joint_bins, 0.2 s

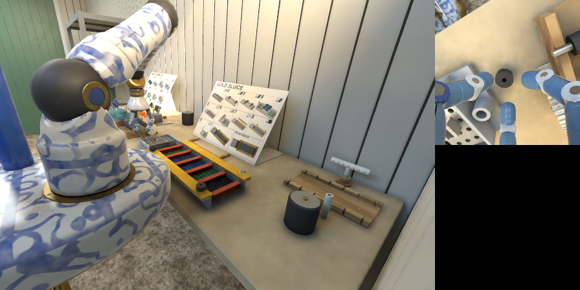R joints -29 57 51 89 -49 59 61, 311 455 58, 0 -1 -100, 84 54 -1, 35, tips 0 -25 146, 22 12 147, -22 13 147. Torso joints 580. Base. Camera 28 -426 348, 60 71 -38, 77 -63 4

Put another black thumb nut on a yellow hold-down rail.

126 130 127 126 127 128 128 62 128 128 128 128 128 128 128 128 128 128 128 128 128
